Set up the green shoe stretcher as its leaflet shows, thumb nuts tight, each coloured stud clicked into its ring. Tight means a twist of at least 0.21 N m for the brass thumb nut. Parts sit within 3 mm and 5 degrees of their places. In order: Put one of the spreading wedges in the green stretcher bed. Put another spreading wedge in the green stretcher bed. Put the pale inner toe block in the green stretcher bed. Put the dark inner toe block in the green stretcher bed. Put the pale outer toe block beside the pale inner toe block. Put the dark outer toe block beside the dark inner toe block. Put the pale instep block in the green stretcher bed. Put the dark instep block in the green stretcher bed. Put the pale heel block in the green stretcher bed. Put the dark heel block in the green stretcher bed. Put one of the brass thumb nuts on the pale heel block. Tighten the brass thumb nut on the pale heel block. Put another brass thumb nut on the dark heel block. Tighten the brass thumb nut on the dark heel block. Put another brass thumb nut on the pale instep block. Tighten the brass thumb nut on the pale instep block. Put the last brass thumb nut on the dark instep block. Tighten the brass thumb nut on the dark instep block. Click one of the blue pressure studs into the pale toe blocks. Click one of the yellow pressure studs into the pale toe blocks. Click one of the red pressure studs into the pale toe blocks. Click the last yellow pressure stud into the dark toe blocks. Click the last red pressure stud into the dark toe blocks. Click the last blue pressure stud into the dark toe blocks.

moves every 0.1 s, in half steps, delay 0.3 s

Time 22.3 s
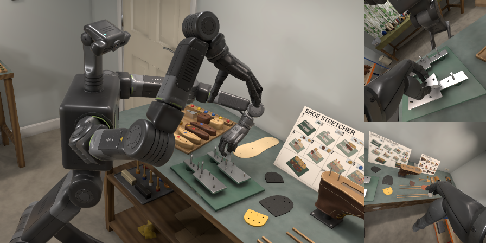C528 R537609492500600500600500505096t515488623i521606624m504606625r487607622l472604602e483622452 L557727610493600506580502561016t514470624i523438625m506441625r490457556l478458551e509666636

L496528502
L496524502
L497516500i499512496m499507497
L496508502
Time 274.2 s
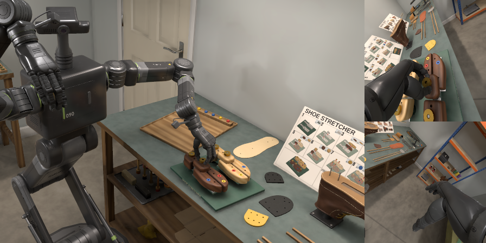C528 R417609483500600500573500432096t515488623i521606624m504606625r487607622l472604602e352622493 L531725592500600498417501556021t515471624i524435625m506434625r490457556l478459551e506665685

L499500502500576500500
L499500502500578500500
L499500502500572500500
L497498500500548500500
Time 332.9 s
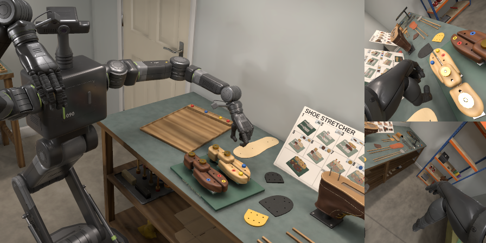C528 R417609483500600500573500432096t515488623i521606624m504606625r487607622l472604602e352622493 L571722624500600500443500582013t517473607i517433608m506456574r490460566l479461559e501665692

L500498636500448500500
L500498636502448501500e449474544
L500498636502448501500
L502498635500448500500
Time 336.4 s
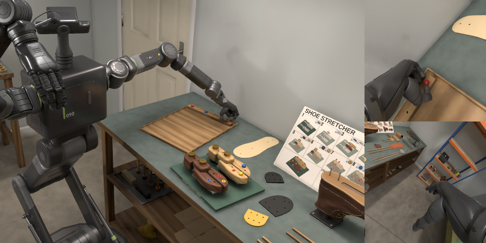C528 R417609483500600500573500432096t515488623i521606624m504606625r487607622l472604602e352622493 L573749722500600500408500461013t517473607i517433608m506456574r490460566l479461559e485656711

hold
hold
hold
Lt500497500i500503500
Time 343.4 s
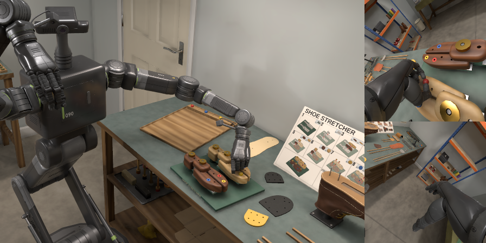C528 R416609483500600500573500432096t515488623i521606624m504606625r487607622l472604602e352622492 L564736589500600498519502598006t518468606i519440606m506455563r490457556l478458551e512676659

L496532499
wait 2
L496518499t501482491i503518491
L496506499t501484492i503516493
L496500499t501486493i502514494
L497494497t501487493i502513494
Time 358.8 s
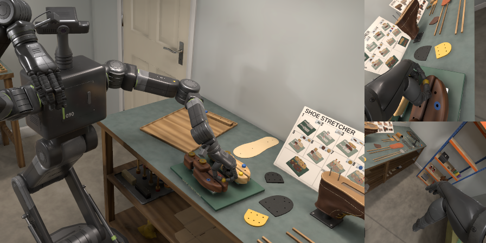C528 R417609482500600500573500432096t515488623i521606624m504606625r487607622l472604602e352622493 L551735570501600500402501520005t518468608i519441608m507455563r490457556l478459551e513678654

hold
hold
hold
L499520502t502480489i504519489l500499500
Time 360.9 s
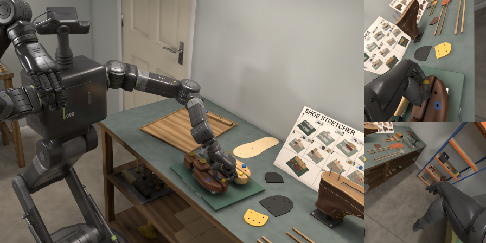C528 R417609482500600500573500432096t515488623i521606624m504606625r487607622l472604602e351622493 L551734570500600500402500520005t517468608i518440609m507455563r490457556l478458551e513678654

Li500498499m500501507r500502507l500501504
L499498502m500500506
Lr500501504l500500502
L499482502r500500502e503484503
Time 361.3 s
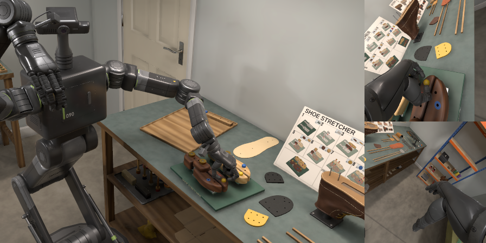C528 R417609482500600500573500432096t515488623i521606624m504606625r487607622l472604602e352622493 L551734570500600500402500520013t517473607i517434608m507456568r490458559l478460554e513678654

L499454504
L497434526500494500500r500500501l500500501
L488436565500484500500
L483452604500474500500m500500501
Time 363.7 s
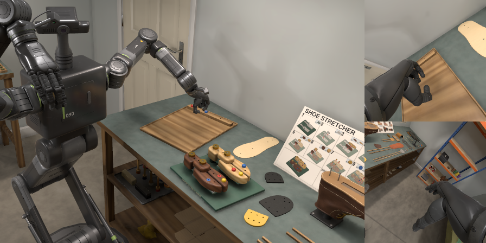C528 R417609483500600500573500432096t515488623i521606624m504606625r487607622l472604602e352622493 L532722696500600499435500424013t517473607i517433608m507456574r490460566l479461559e459643724

L478498642502464501500
L478502642502464501500e478504505
L479512640500466500500
L481530629500468500500
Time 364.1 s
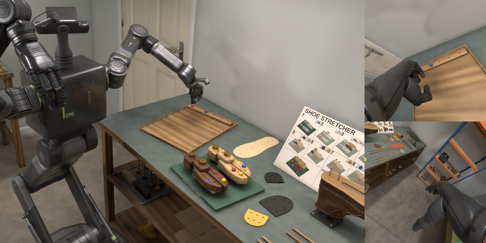C528 R417609483500600500573500432096t515488623i521606624m504606625r487607622l472604602e352622493 L527722725500600499456500410013t517473607i517433608m507456574r490460566l479461559e449640726

L483554610503472500500
L488568578503480500500
L494568542503490500500
L499550514
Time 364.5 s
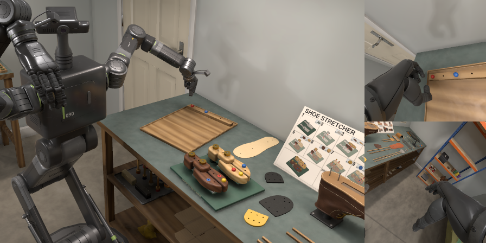C528 R417609483500600500573500432096t515488623i521606624m504606625r487607622l472604602e352622493 L523725753500600499478499402013t517473607i517433608m507456574r490460566l479461559e446641727

L499524502502498501500
hold
hold
hold
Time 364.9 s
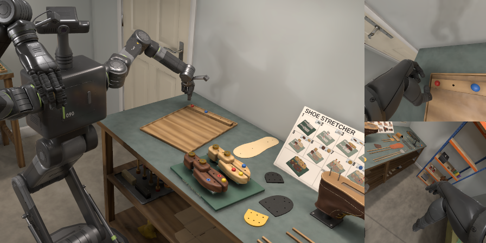C528 R417609483500600500573500432096t515488623i521606624m504606625r487607622l472604602e352622493 L521738764500600500487500401013t517473607i517433608m507456574r490460566l479461559e452647727

hold
hold
L502498494
hold
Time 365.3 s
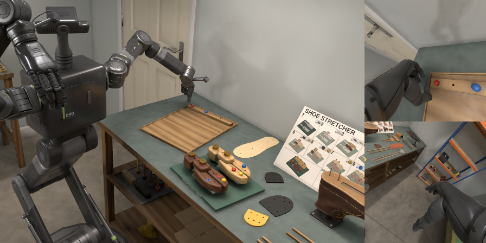C528 R417609483500600500573500432096t515488623i521606624m504606625r487607622l472604602e352622492 L521739764500600500488500401013t517473607i517433608m507456574r490460566l479461559e453647727

L502498494
hold
hold
hold
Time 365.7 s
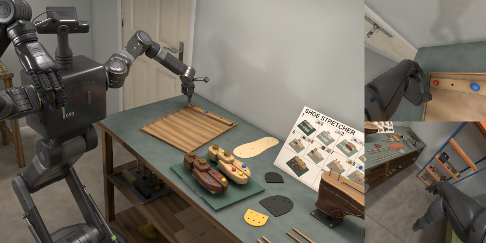C528 R417609483500600500573500432096t515488623i521606624m504606625r487607622l472604602e352622493 L521739764500600500488500401013t517473607i517433608m507456574r490460566l479461559e453648727

L512508494
L523520493501500498500
L523532493
L513538497
L505534497
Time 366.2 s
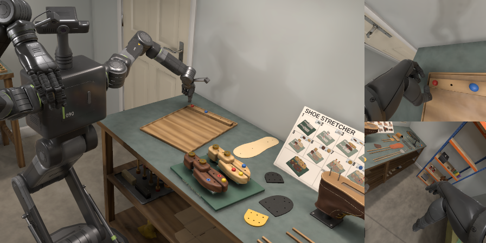C528 R417609483500600500573500432096t515488623i521606624m504606625r487607622l472604602e352622493 L524741763500600500488500401013t517473607i517433608m507456574r490460566l479461559e456649726

L503526497
L501514498
L500504497
hold
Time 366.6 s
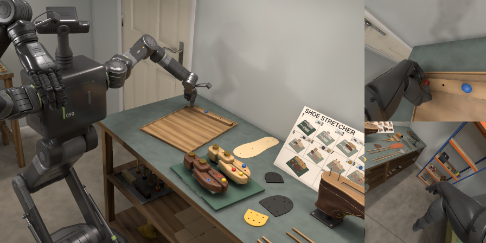C528 R417609483500600500573500432096t515488623i521606624m504606625r487607622l472604602e352622493 L526747763500600500488500401013t517473607i517433608m507456574r490460566l479461559e460652725

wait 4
L498498499
hold
hold
hold
Lt501495500i501505500
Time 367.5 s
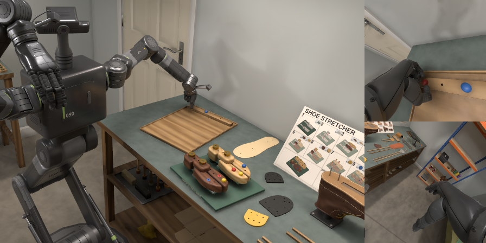C528 R417609483500600500573500432096t515488623i521606624m504606625r487607622l472604602e352622493 L526749763500600500488500401013t517473607i517433608m507456574r490460566l479461559e461652725

hold
Li500505500
Li500505500
Lt500499500i500505500
Lt500502499i500501499
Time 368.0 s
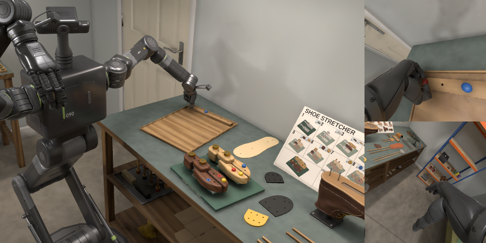C528 R417609483500600500573500432096t515488623i521606624m504606625r487607622l472604602e352622493 L525749763500600500488500401007t518469607i518437608m507456574r490460566l479461559e461652725

Lt500499498i501502498m500500498r500500499l500500499
Lt500495497i501504497m500500497r500500497l500500497
L500496497t501494497i501505497m500500497l501500497
L500492497t501495498i501506498m500500497r500500497
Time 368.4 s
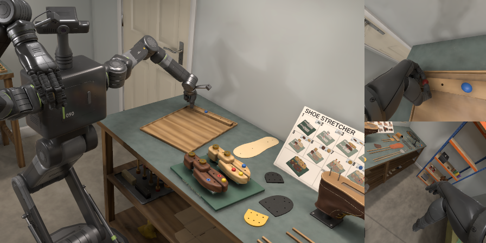C528 R417609483500600500573500432096t515488623i521606624m504606625r487607622l472604602e352622493 L525749763500600500488500401006t518470606i518440608m507456574r490460566l479461559e461652725

L498488499t500498499i500505499m500500497r500500497l501499498
L498484499i500504499m500500497l500500498
L500470497m500500497r500500497l500500498e482496506
L502448494i501504498m500500497r500499498l500499498
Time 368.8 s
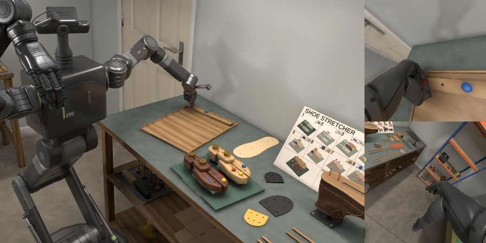C528 R417609483500600500573500432096t515488623i521606624m504606625r487607622l472604602e352622493 L525748763500600500488500401005t518468606i518440608m507456570r490460562l479461556e460652725

L502422481500504500500l500499499
L503402461500510500500
L508402432500516500500r499499499
L512420402500524500500t500497498i501505497m500499499l500499499
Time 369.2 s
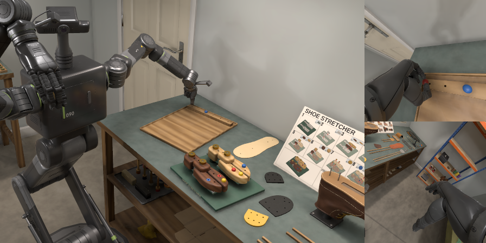C528 R417609483500600500573500432096t515488623i521606624m504606625r487607622l472604602e351622492 L525741763500600500488500401005t518468607i518440608m507456567r491460560l479460553e457651726

L515446376500532500500i501506497m500499498r499499498
L517472365500534500500t500496498r500499498l500499498
L518490360497536500500t500495497i501507496m500500498r500499498e507500498
L519498359497536500500t500494497i501508496e518508497
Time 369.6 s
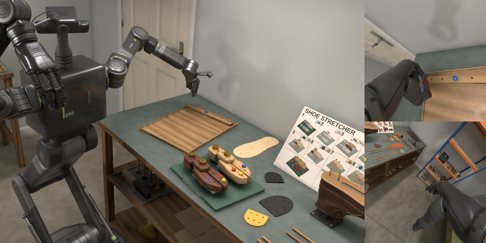C528 R417609483500600500573500432096t515488623i521606624m504606625r487607622l472604602e351622492 L527724748500600501475501403005t518468607i518440608m507456566r490459559l479459553e450643727

L519498359500536500500r500499499e529510495
L516498359500536500500t500495497i502507496e540510491
L516498359500536500500t500498498i501505497e546512491
L516500359500536500500i501504498m500500501l500500501e554520487
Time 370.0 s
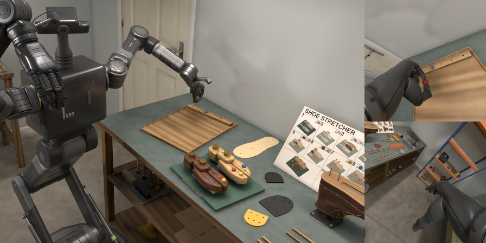C528 R417609483500600500573500432096t515488623i521606624m504606625r487607622l472604602e352622493 L531722718501600500450501414005t518468607i518440608m507455563r490457557l478459551e452642726

L518500360499536502500r500501501
L518498360499536502500m500500502r500501502
L518498360500534500500t499498499l501501501
L515498360500534500500
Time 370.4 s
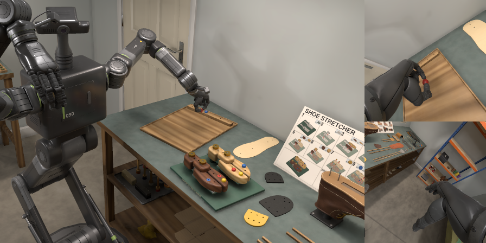C528 R417609483500600500573500432096t515488623i521606624m504606625r487607622l472604602e352622493 L534722694501600501432501426005t518468607i518440608m507455564r490457556l478458552e460644724

L515500360500536500500
L517498362500536500500
L517498362498536499500
L518498360498536499500
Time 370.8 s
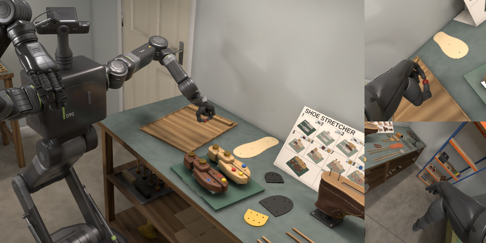C528 R417609483500600500573500432096t515488623i521606624m504606625r487607622l472604602e352622493 L537722666500600500417500445005t518468607i518440608m507455565r490458558l479459553e475650718

L516500359500536500500
L517498362500536500500
L515498363500534500500e562532417
L515498363500536500500t500498498
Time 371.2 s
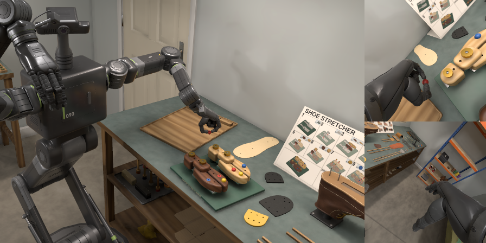C528 R417609483500600500573500432096t515488623i521606624m504606625r487607622l472604602e352622493 L541722638501600500406501467005t518468607i518440608m507455565r490458558l479459553e490659706

L517496362498536499500
L515498363498536499500
L514500368498534499500t500497498i500505497
L512504376500532500500m500500499r500499499l500499499
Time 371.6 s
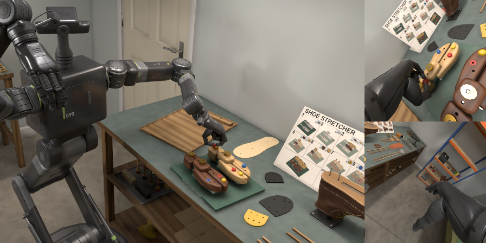C528 R417609483500600500573500432096t515488623i521606624m504606625r487607622l472604602e352622493 L544722607500600501400500494005t518468607i518440608m507455565r490458558l479459553e506668684

L511516401500526500500t500496498i501506497m500500498r500499498
L506534438498516499500t500495497i501507496e509514451
L501538473498508499500t500494497i501508496l500500499
L501520493
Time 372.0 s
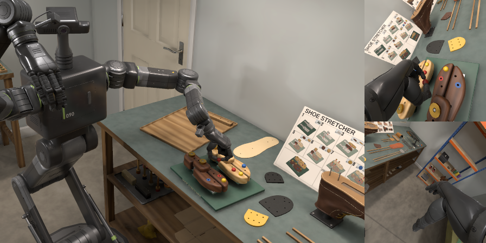C528 R417609482500600500573500432096t515488623i521606624m504606625r487607622l472604602e352622493 L547723585500600501401500514005t518468607i518440608m507455565r490458558l478459552e511671670

Lt500495497i501507497
Lt500498498i501505498
Li501504498m500500501l501500501
Lr500500501
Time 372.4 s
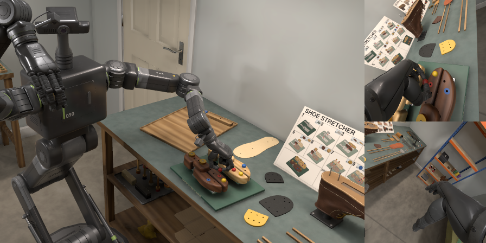C528 R417609482500600500573500432096t515488623i521606624m504606625r487607622l472604602e352622493 L548729579500600500402500520005t518468607i518440608m507455563r490457557l478459551e512674663

Lm500500502
L497498503r500501501l500500501
L498498506
hold
hold
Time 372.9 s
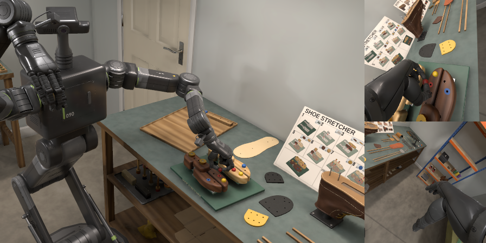C528 R417609482500600500573500432096t515488623i521606624m504606625r487607622l472604602e352622493 L548729579500600500402500520005t518468607i518440608m507455565r490457557l479459552e512674663

hold
L497506497
L495514496
L497516497
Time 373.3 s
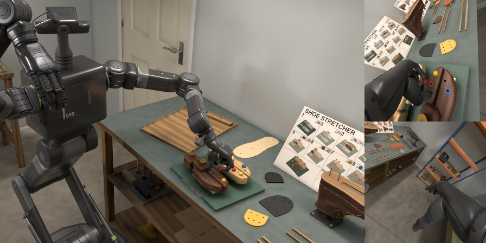C528 R417609482500600500573500432096t515488623i521606624m504606625r487607622l472604602e352622493 L548729579500600500402500520005t518468607i518440608m507455565r490458558l478459553e512674663

L499514502
L500510503
L500508503
L500504503
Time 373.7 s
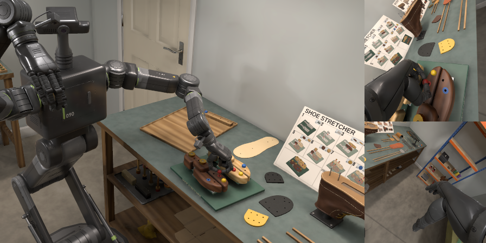C528 R417609482500600500573500432096t515488623i521606624m504606625r487607622l472604602e352622493 L547731579500600500402500520005t518468607i518440608m507455565r490458558l478459553e512675662

L499504502
hold
hold
L499498502
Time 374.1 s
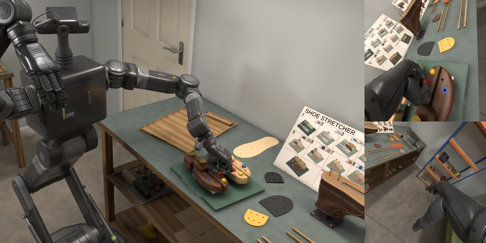C528 R417609482500600500573500432096t515488623i521606624m504606625r487607622l472604602e352622493 L548733579500600500402500520005t518468607i518440608m507455565r490458558l478459553e512676662

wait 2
L499500502t500496498i501507496m500500501r500500501l501501501
L499504502t501492496i502510494
L499506502t501491496i502511494m500500499r500499499l500500499
L499506502t500489495i502512494m500500498
L499506502t500489495m500500497r499499498
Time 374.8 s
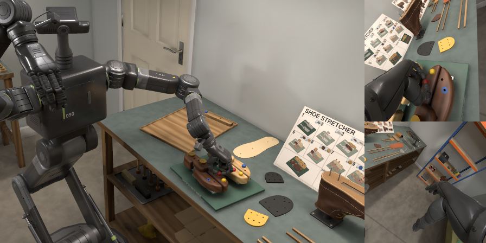C528 R417609482500600500573500432096t515488623i521606624m504606625r487607622l472604602e352622493 L548734579500600500402500520005t518468607i518440608m507455566r490458558l479459553e512676662

L499508502l500499499
L499514502
L499522502t501487493i503514492r500500499
L497528503t502485492i504516490
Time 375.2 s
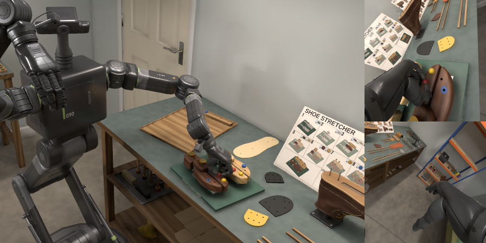C528 R417609482500600500573500432096t515488623i521606624m504606625r487607622l472604602e352622493 L548735579500600500402500520005t518468607i518440608m507455564r490457557l478459552e512677662

L497534503t502483491i504518489
L499528502t502481490i504519489
Lt502479489i504521488
Li505521487
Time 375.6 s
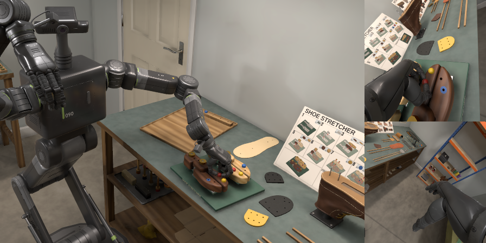C528 R416609483500600500573500432096t515488623i521606624m504606625r487607622l472604602e352622492 L548737579501600499402501520004t518467605i518440607m507455563r490457556l478458551e511677662

Lt502479489
hold
L499522502t502482492i504519490m500499499
L499512502t501485494i503516492
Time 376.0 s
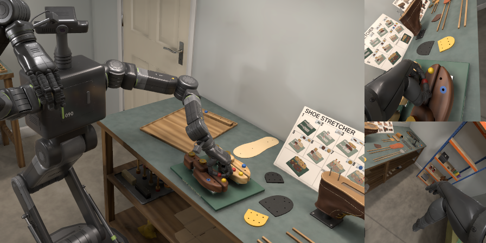C528 R416609483500600500573500432096t515488623i521606624m504606625r487607622l472604602e352622492 L548737579502600499402503520004t518467605i518440607m507455563r490457556l478458551e511678663

L499504502t501487495i503515493
L499500502t501488495i503514493
L497496500t501489495i503513493
L497492500t500490495i501512493
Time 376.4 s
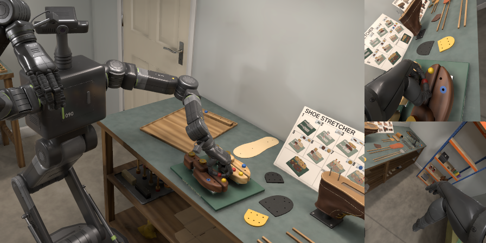C528 R416609483500600500573500432096t515488623i521606624m504606625r487607622l472604602e352622492 L548736579502600499402502520004t518467605i519440608m507455562r490457556l478458551e511678663

Lt502490496i497510494
Lt503491496
Li501510495
hold
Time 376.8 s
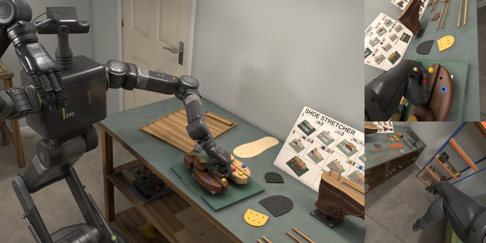C528 R417609482500600500573500432096t515488623i521606624m504606625r487607622l472604602e352622493 L548736579500600500402500520004t516467606i519441608m507454562r490457556l478458551e512677663

hold
L499496502
hold
hold
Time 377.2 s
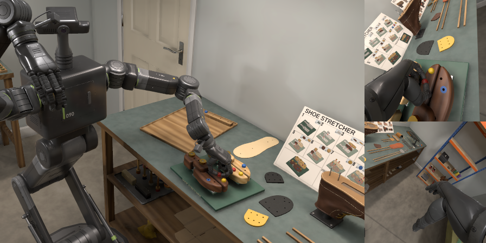C528 R417609482500600500573500432096t515488623i521606624m504606625r487607622l472604602e352622493 L548736579500600500402500520004t518467606i519441608m507454562r490457556l478458551e512677662

hold
Lt501495498i501505498
Lt499500500i500501500
Lt500501500i500499500
Lt500502499i500499499
Lt500502499i500498499
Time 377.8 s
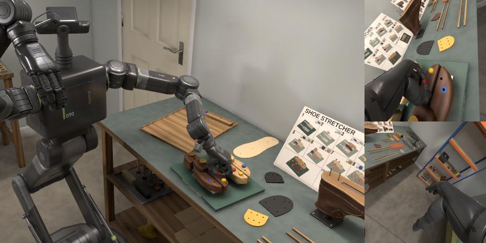C528 R417609482500600500573500432096t515488623i521606624m504606625r487607622l472604602e352622493 L548735579500600500402500520005t518467607i519441608m507454562r490457556l478458551e512677663

Lt500503500i500498500
Lt500505500i499494500m500501504r500501502l501502502
Lt500503500i499495500m500501506r500502506l500501503
Lt499501500r500501505l501502506
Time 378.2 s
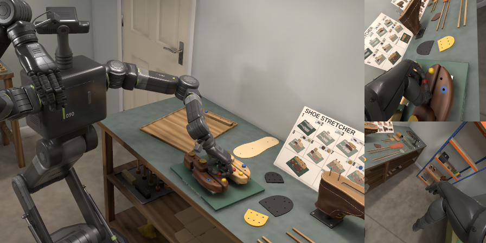C528 R417609482500600500573500432096t515488623i521606624m504606625r487607622l472604602e352622493 L548735579500600500402500520008t518470606i519438608m507454562r490457556l478458551e512677663

Lm500500506r500501503
Lm500500505r500500502l500500503
Lm500501505r500500502l500500502
Lr500500502
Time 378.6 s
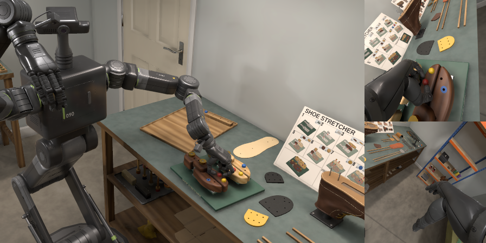C528 R417609482500600500573500432096t515488623i521606624m504606625r487607622l472604602e352622493 L548735579500600500402500520014t518473606i518433608m507456567r490459561l478460555e512677663

Lr500500502
Lr500500502l501500501
hold
L500496500
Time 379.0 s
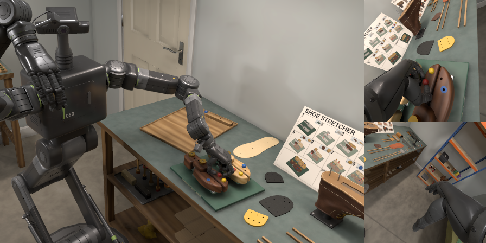C528 R417609482500600500573500432096t515488623i521606624m504606625r487607622l472604602e352622493 L548735579500600500402500520013t517473607i518433608m507457574r490459564l478461558e512677663

Lr500501501
Lm499500501
L497498500
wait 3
Lt500495500i500505500
hold
